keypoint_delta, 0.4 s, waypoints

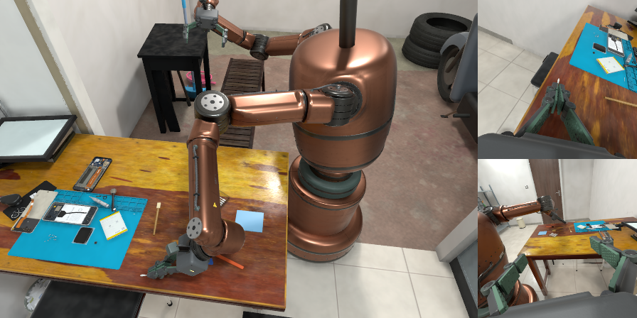R -139 550 1176, -1 27 -96, -99 -13 -3, 138. L -234 820 347, -76 65 -5, -7 0 100, 1. Camera 842, 0 72 69, 100 0 0

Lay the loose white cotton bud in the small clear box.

R500500500 L519468518502500508499500517
